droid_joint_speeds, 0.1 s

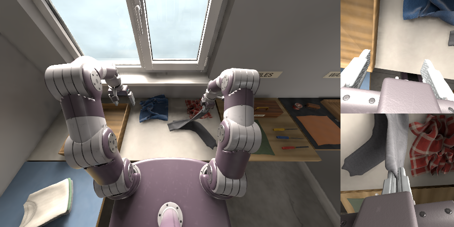R joints 7 37 15 89 0 38 -105, 502 -246 992, 1 0 -100, 99 13 1, 5. L joints 12 20 16 89 0 55 -13, 470 279 1110, 0 0 -100, 0 -100 0, 94. Torso joints 782. Base. Head 0 55. Camera 16 0 1647, 57 0 -82, 0 -100 0

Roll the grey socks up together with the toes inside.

[0.22, 0.11, 0.31, 0.21, -0.01, -0.58, 0.36, 1.00, 0.00, 0.00, 0.00, 0.00, 0.00, 0.00, 0.00, 0.00, 0.000, 0.000, 0.000, 0.00, 0.00, 0.00]
